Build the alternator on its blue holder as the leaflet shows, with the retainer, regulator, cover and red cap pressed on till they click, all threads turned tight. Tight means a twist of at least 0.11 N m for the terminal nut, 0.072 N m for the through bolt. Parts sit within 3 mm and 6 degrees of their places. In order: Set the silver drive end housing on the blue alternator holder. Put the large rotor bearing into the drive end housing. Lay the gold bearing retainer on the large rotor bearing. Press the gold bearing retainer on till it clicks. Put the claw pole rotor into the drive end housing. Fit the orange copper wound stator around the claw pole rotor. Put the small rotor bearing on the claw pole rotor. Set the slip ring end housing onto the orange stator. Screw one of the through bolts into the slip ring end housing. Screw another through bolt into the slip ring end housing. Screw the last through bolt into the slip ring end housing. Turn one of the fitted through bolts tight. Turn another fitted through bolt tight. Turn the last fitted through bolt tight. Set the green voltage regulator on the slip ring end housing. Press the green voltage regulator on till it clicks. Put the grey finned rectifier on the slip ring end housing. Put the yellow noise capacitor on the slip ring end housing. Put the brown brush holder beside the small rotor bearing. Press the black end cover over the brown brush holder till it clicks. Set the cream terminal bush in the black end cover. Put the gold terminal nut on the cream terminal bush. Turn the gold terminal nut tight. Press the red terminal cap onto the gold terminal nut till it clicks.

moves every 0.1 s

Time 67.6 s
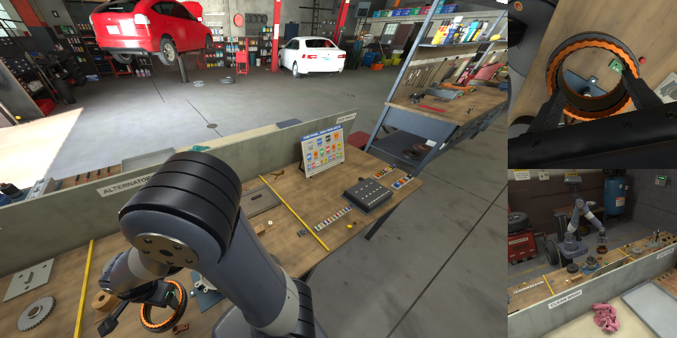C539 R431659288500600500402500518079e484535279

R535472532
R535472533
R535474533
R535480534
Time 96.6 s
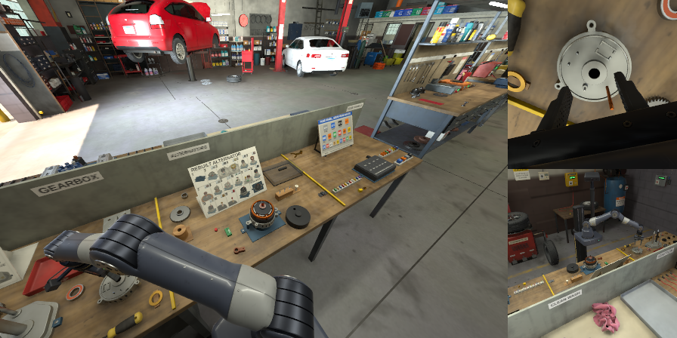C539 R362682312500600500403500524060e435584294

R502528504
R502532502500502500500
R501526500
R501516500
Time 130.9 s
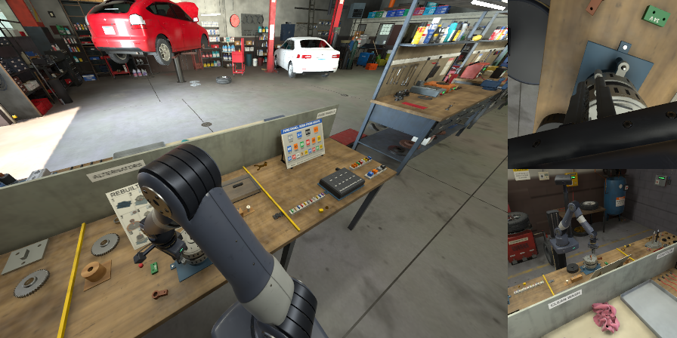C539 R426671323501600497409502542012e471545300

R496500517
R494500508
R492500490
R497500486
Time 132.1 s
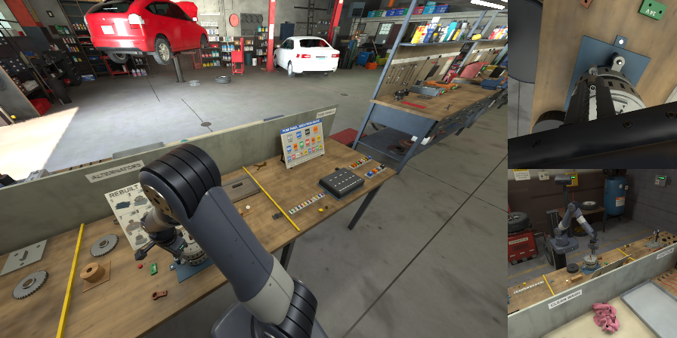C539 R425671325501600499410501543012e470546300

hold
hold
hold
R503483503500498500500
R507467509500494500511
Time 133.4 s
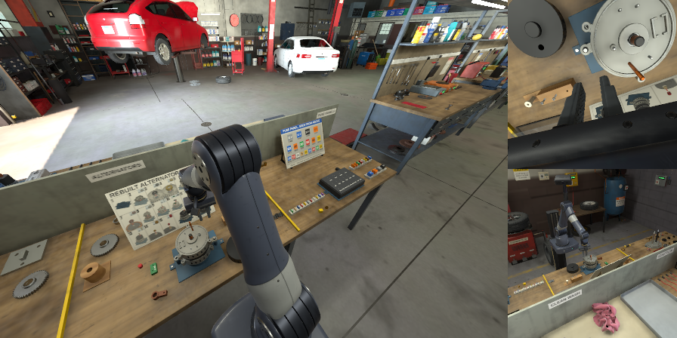C539 R449657360502600499413501450023e487542311

R527536542500458500500
R528537542501460500500
R529538543501463501500
R527536541500468501500
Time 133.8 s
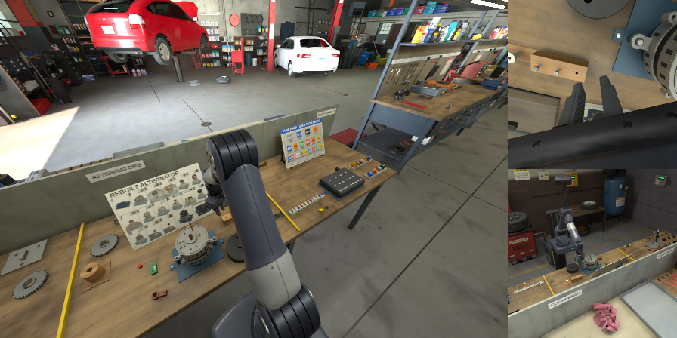C539 R461672378501600499456500410023e488553327

R523530534500476500500
R516522524501485500500
R510513514501491500500
R505506507501496500500
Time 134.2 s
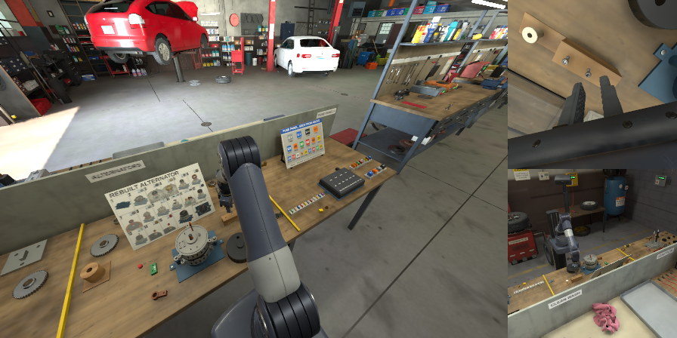C539 R468682390501600499481499402023e490561337

hold
hold
hold
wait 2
R500500498
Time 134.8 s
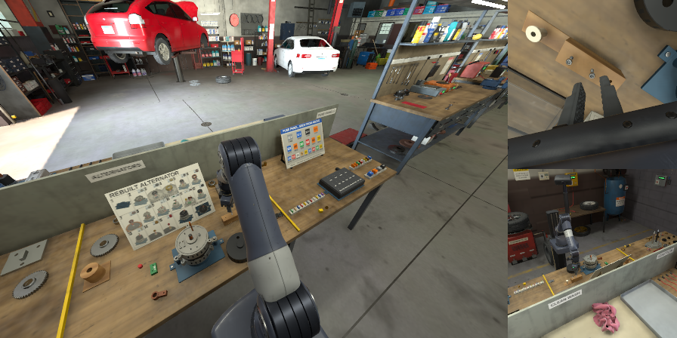C539 R468683391501600500482500402023e490562338

hold
hold
hold
R503507499
R505515499
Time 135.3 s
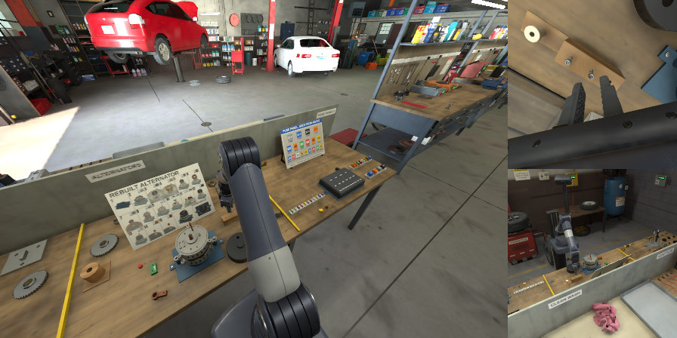C539 R469684390501600500482500402023e490562339

R505516499
R502512499500499500500
R501507499
hold
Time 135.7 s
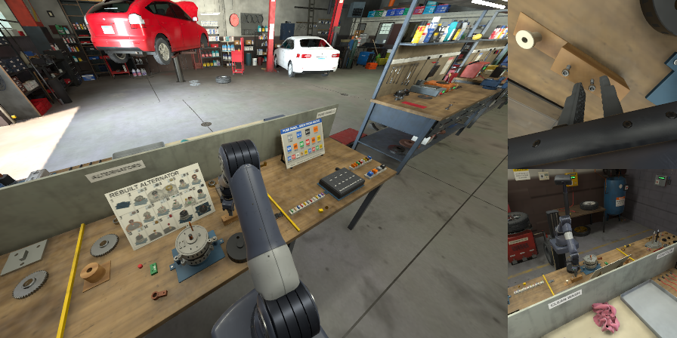C539 R470690390501600500483500401023e489566341

hold
R501499499500500500477
hold
hold
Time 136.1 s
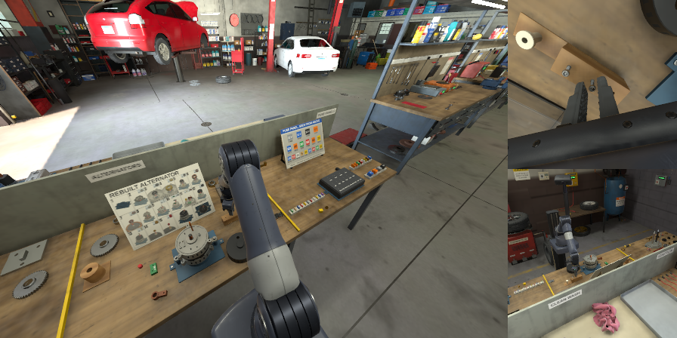C539 R470690390501600500483500401012e489566341

hold
hold
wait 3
R500494499
R500487499
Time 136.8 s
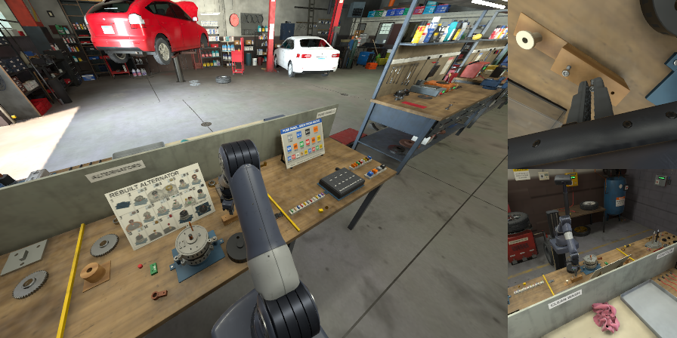C539 R470689390501600500483500401008e490565341

R501478499
R501471500
R501469499
R501472499
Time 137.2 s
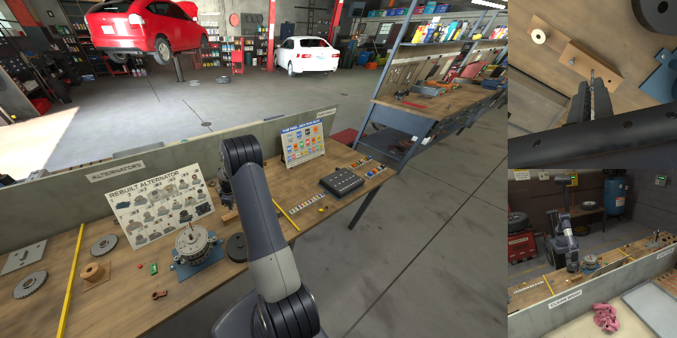C539 R470678390501600500483500401008e491559336

R501483499
R500494500
R500499500
hold
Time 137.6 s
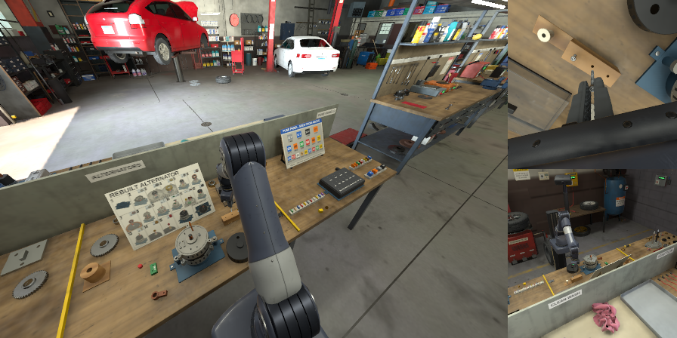C539 R470674390501600500483500401008e492557334

R500498497
R497492487
R492484475500499500500
R488477465
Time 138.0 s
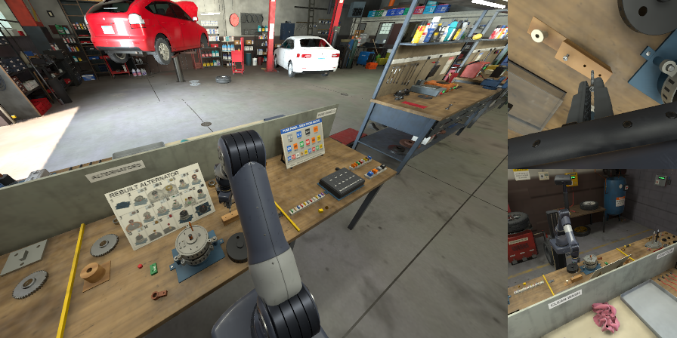C539 R468671385501600500484500401008e492553329

R487475459499498499500
R487474457499498499500
R487473457499498500500
R486473457499498500500
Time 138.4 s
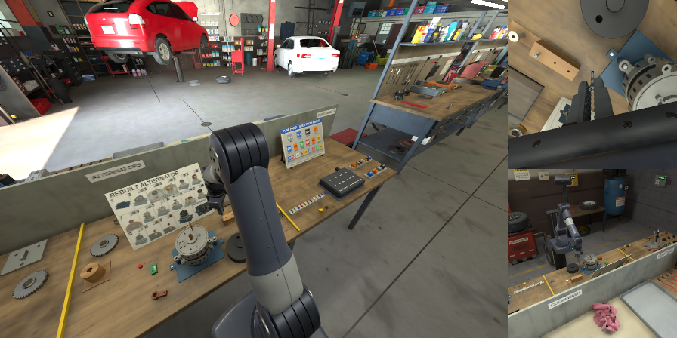C539 R461659367502600499487500401008e492542314

R486475457499497500500
R485480455
R486488455499498499500
R489502465
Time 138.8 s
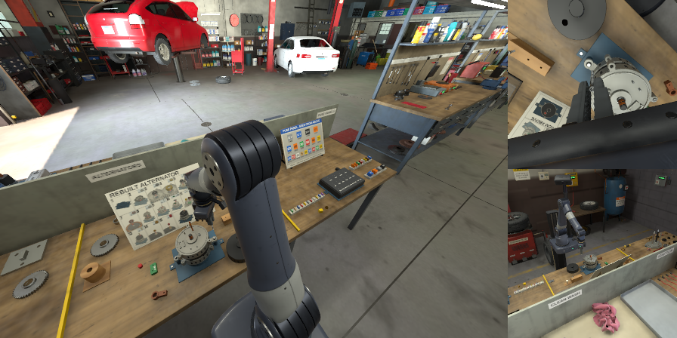C539 R455651348503600499490499401008e494536300

R493513478499499500500
R496513489
R499507495
R500502498
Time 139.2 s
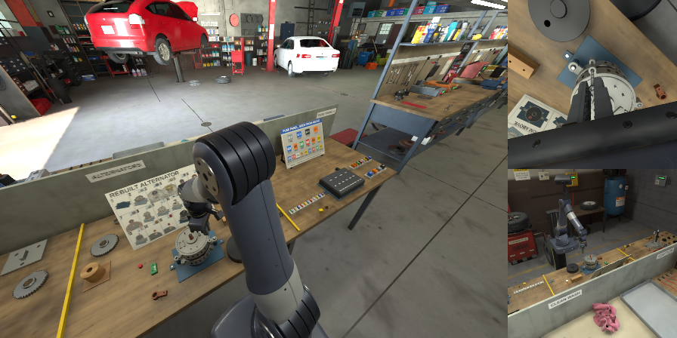C539 R453656341503600498491499400008e492536300

hold
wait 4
R501500501
hold
hold
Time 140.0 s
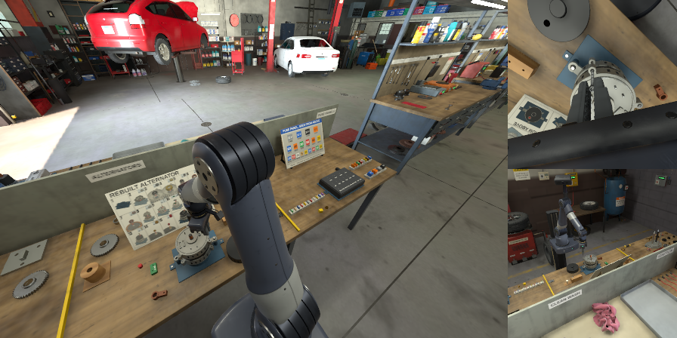C539 R452656341503600498491499400008e491536300

hold
R501500500
R501502501
R501504501
R501505500
R501505499
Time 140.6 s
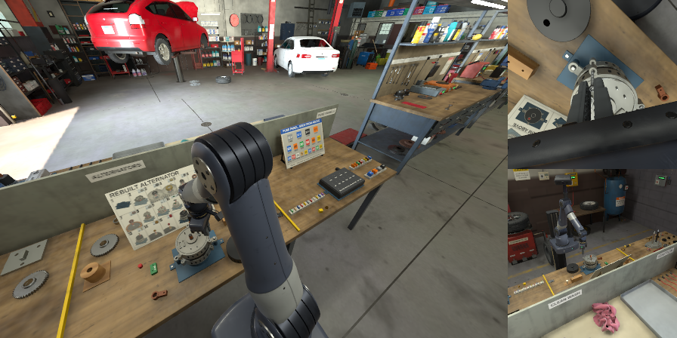C539 R452657342503600498491499400008e491537301

R501505499
R501505500
R501505500
R501505500
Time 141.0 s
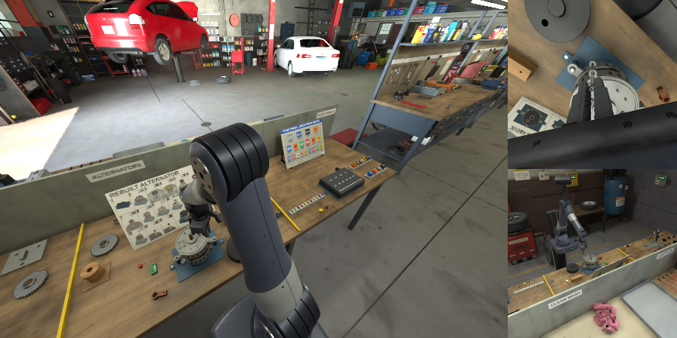C539 R453660342503600498491499400008e489538302

R501505500
R501505500
R501505500
R501506499
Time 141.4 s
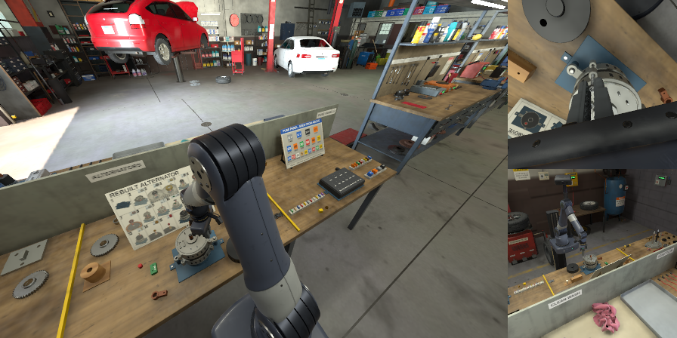C539 R453662342503600498491499400008e488539303

R501506499
R501505500
R501505500
R501505500
